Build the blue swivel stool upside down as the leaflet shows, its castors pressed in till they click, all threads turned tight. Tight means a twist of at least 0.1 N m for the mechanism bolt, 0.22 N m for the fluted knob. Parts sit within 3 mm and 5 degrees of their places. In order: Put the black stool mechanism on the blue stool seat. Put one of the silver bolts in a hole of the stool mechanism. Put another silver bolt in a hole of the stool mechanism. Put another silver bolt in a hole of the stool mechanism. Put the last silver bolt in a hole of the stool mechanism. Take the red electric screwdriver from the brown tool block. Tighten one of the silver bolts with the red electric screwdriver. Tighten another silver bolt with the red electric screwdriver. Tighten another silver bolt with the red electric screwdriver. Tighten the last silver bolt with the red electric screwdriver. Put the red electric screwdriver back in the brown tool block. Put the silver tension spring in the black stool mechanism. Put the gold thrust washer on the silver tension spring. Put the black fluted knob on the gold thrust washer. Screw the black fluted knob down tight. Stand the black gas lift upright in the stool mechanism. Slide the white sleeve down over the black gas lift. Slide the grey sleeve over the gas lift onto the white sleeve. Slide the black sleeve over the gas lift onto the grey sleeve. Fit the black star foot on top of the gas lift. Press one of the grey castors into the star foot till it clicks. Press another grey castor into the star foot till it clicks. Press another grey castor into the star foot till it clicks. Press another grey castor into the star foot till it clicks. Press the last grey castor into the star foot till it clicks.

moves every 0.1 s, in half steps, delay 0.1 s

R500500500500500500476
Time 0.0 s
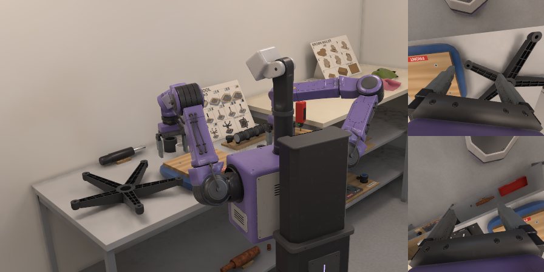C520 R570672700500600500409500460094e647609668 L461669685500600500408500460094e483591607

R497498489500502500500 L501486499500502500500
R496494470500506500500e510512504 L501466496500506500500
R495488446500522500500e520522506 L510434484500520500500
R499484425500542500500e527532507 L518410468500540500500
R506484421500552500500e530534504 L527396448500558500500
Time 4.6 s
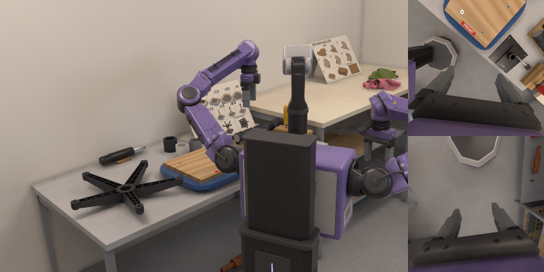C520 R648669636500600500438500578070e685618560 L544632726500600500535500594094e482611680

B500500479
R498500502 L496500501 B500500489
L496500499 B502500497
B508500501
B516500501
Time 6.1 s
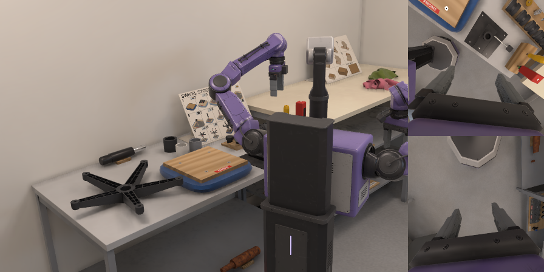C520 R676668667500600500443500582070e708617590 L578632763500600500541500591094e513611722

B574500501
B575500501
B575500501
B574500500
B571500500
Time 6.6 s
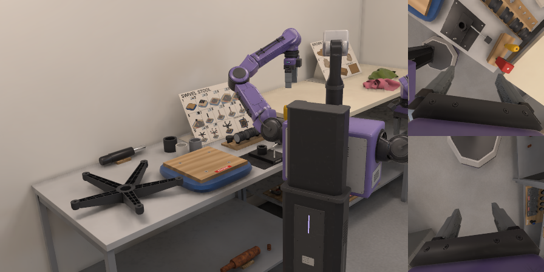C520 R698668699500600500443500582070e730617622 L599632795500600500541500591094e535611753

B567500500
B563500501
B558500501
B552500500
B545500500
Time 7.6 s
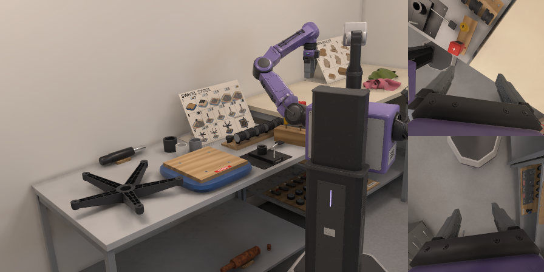C520 R727669743500600500443500582070e760617666 L629633839500600500541500591094e564611797

B501500503
B499500507
B500500514
B500500519
B500500525
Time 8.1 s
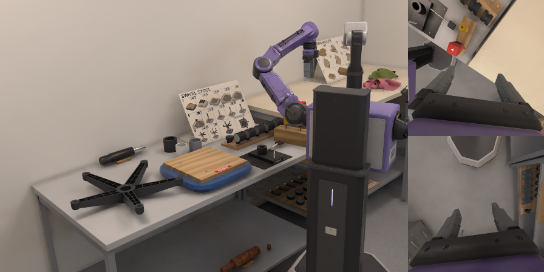C520 R728668746500600500442500581070e761617669 L627632840500600500540500592094e564611797

L498500500 B500500530
B500500536
B500500541
R498500502 L498500500 B500500546
B500500551
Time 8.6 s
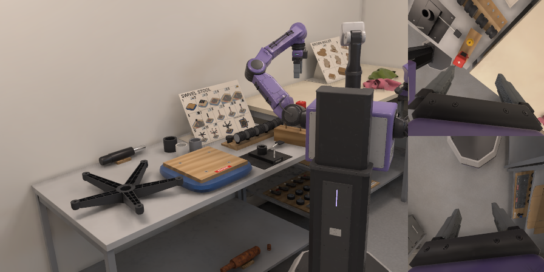C520 R722669756500600500433500574070e764617683 L612632838500600500529500596094e553611788

B500500556
B500500560
B500500564
L498500500 B500500568
B500500572
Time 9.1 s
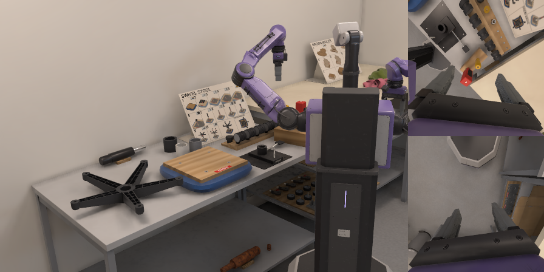C520 R709669772500600500419500559070e765617709 L584632830500600500509500600094e537611769

B500500575
B500500578
B500500581
B500500584
L501500498500498500500 B500500586
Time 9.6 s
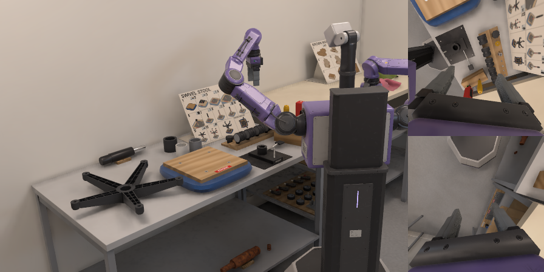C520 R687669788500600500406500535070e758617743 L551632810500600500482500598094e523611739

B500500588
B500500589
R500500500 B500500590
B500500591
B500500592
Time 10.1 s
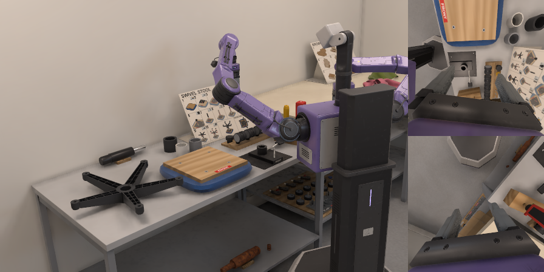C520 R661669798500600500400500507070e739617778 L524632781500600500454500589094e517611700

B500500592
B500500591
B500500590
B500500589
B500500587
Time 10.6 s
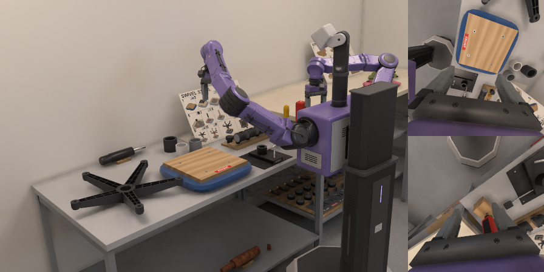C520 R625669800500600500404500472070e709617806 L503632735500600500426500567094e523611661

B500500585
B500500583
B500500580
B500500577
B500500574
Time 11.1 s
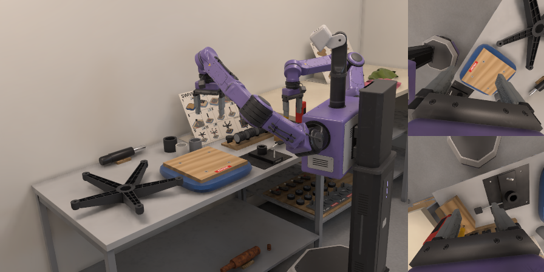C520 R596669791500600500417500444070e674617822 L499632693500600500409500542094e541611628

B500500571
B500500567
B500500563
B500500558
B500500553
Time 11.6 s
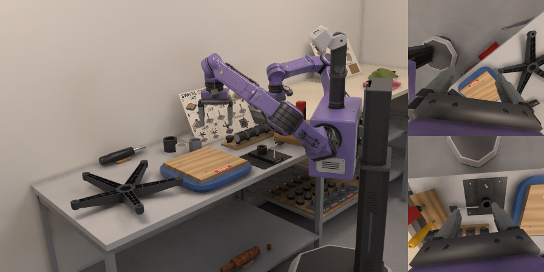C520 R575669777500600500434500425070e643617827 L506632659500600500402500518094e562611606

B500500549
L500498502 B500500544
B500500539
B500500533
L500500502500502500500 B500500528
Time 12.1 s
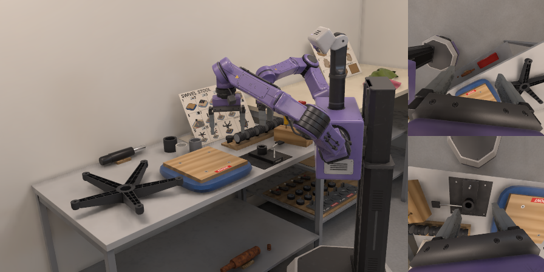C520 R563669765500600500447500415070e621617826 L515632637500600500400500501094e579611595

R502500502 B500500522
B500500516
L500500502 B500500511
hold
hold
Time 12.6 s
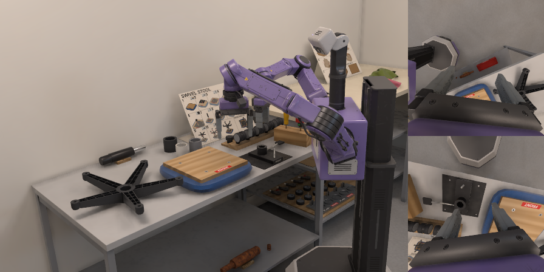C520 R559669760500600500454500411070e612617824 L520632628500600500400500494094e587611590

hold
B500500500 E495500
E474499
E442499
E408498
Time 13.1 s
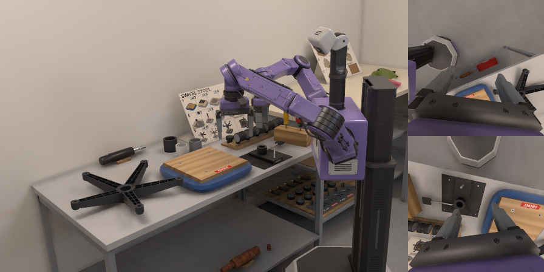C520 R558669760500600500454500411070e612617824 L520632627500600500400500494094e587611590

E386498
E381498
E396498
E428498
hold
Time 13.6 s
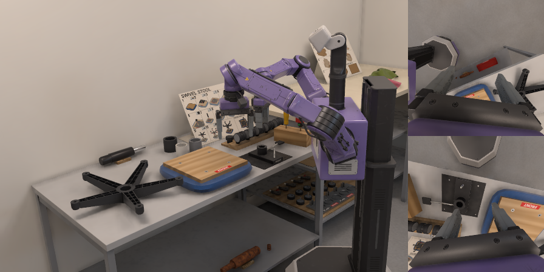C520 R558669760500600500454500411070e612617824 L520632627500600500400500494094e587611590

hold
hold
hold
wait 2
R503512512502510499500e500514509
R505524526505522498500e500526515
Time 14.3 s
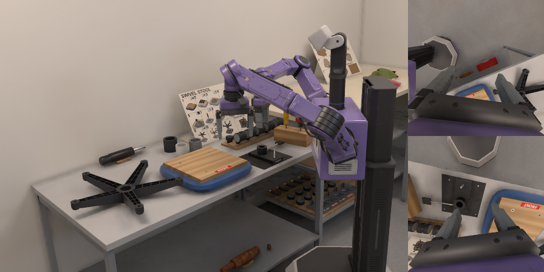C520 R558669760500600500454500411070e612617824 L520632627500600500400500494094e587611590

R507534536510542498500e501528517
R509536540516556497500e500518511
R508536538519566498500
R509536535520568500500
R509536535521570502500
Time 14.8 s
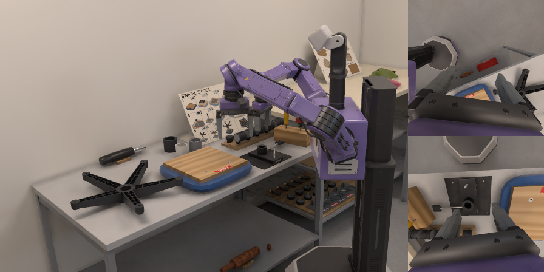C520 R560675766503600508430507429070e612621827 L520632628500600500400500494094e587611590

R510536537521570504500
R508536538522570505500
R507536536523568507500
R507536534524566509500
R508536533525566511500
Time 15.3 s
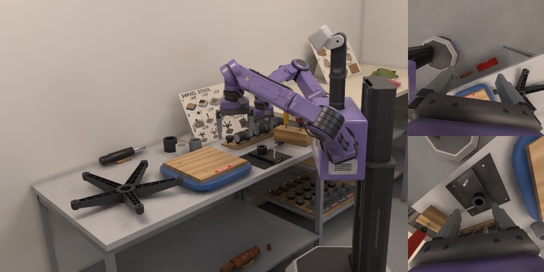C520 R562683774507598520404512474070e611622827 L520632627500600500400500494094e587611590

R508536532524566513500
R507538530524566513500
R507542525521554512500
R505542522518542510500
R504532514510524507500
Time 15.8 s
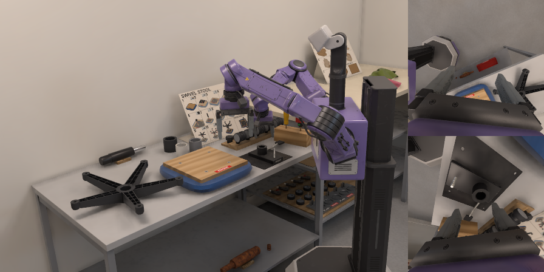C520 R563690780511594531402505520070e609623827 L520632627500600500400500494094e587611590

hold
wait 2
R500500500
hold
hold
R487506501
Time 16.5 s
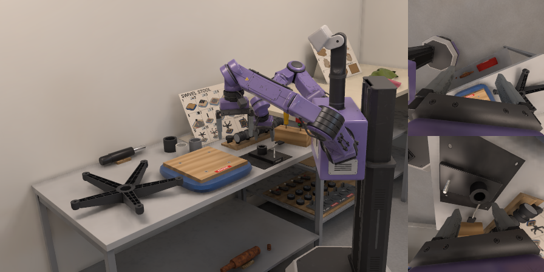C520 R564695782513593535406500534070e608624827 L520632627500600500400500494094e587611590

R477514504
R477526504
R486538502
R496552502
R500562500
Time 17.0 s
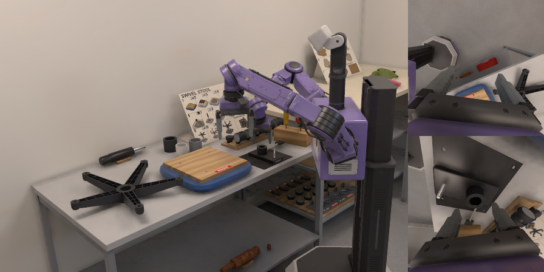C520 R560699783513593535406500534070e605625826 L520632627500600500400500494094e587611590

R500562500
R500554500
R500534500501500502500
R500518500
hold
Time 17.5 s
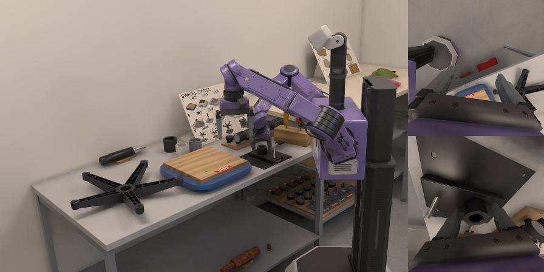C520 R560710783513593535406500534070e600629826 L520632627500600500400500494094e587611590

hold
hold
R500500500500500500460
R500500500500500500460
R500500500500500500460
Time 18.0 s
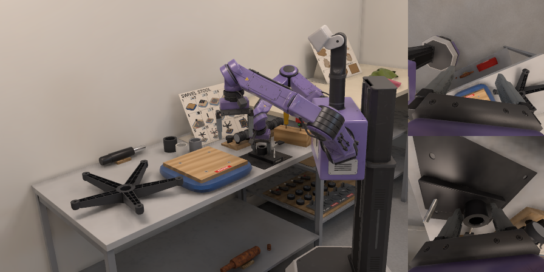C520 R560711783512593535406500534064e600629826 L520632627500600500400500494094e587611590

R500504500500500500490
R500502500500500500490
R500502500500500500490
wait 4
R500484500
R497462499
R489424494
R477396484
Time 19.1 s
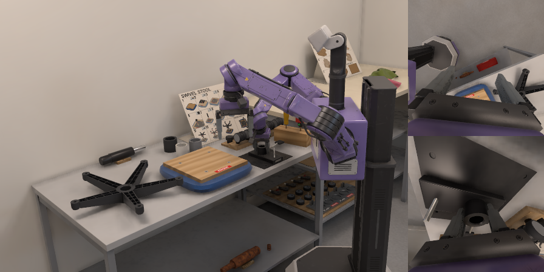C520 R560710783512593536406500534049e601628826 L520632628500600500400500494094e587611590

R456384470
R434392460
R413412449e442454439
R400434444e428466432
R394454440e419476422
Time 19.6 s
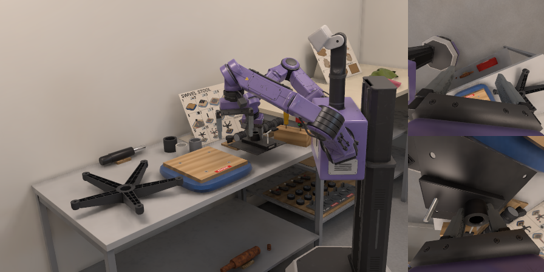C520 R550689778513593535406500534049e598618819 L520632628500600500400500494094e587611590

R391468437e418482416
R388480436e418492410
R387490435e418502405
R385500435e421512402
R386506437e425520396
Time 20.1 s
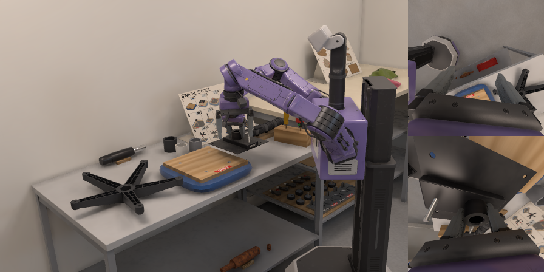C520 R527683764513593535406500534049e580615801 L520632628500600500400500494094e587611590

R386514437
R389520438501498502500
R391528439
R398534445
R419536457
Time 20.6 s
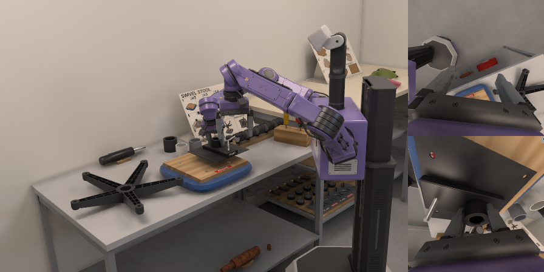C520 R503686751513593535406500534049e565622778 L520632628500600500400500494094e587611590

R445534470
R471522485
hold
R496498502
hold
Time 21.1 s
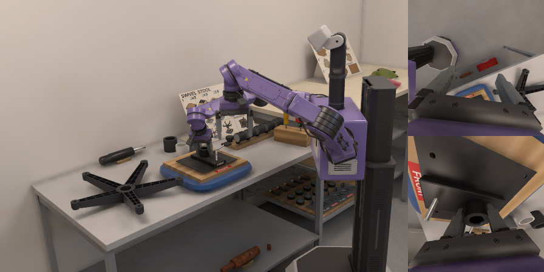C520 R491693744512593535406500533049e559633763 L520632627500600500400500494094e587611590

hold
hold
hold
R503494501501500497500
hold
hold
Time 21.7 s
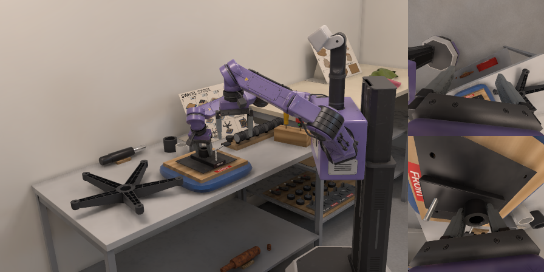C520 R490694745512593536406500533049e559634763 L520632628500600500400500494094e587611590

hold
hold
hold
R504492498
R506492499
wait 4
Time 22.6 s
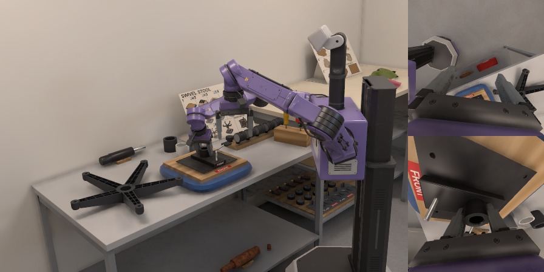C520 R491694745512592536406500533049e559633763 L520632628500600500400500494094e587611590

R502494499
R503496501
R503502501497500499500
R503506501
R502504499
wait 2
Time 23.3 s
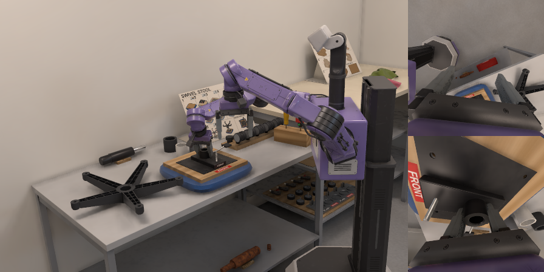C520 R491695745513593535406500533049e559634764 L520632628500600500400500494094e587611590

hold
R502494499
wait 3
R501492497
R499490498
hold
R501494497
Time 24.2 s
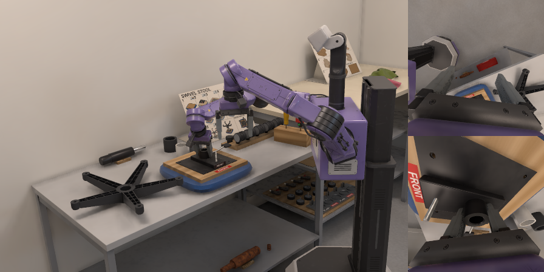C520 R490695745513593535406500533049e558634763 L520632628500600500400500494094e587611590

hold
hold
R502494499
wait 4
R503500501498500501519
hold
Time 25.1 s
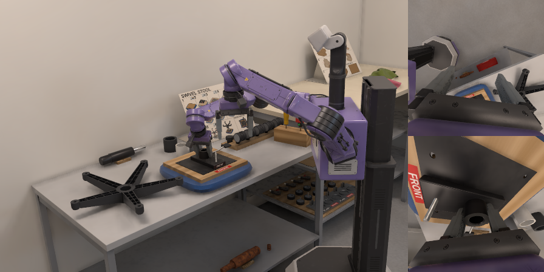C520 R490695745513593535406500533049e558635763 L520632627500600500400500494094e587611590

hold
hold
hold
hold
hold
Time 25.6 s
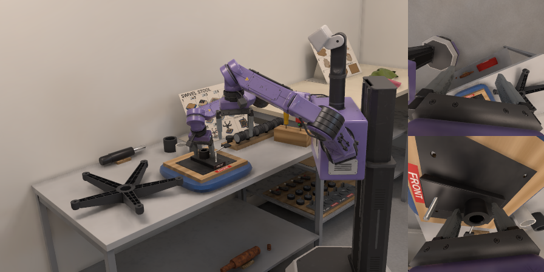C520 R491695745512593534406500533068e558635763 L520632627500600500400500494094e587611590

hold
hold
hold
R497500499
hold
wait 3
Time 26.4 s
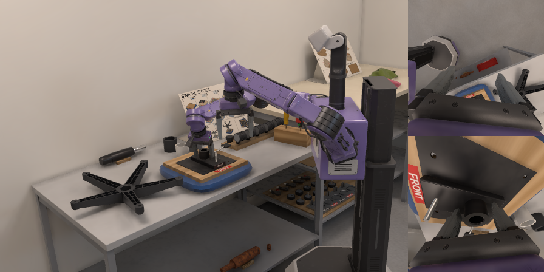C520 R490696745512593534406500533068e558635763 L520632627500600500400500494094e587611590

R500478500
R500456500
R498432505
R498428514
R492440545500502500500
R485462579
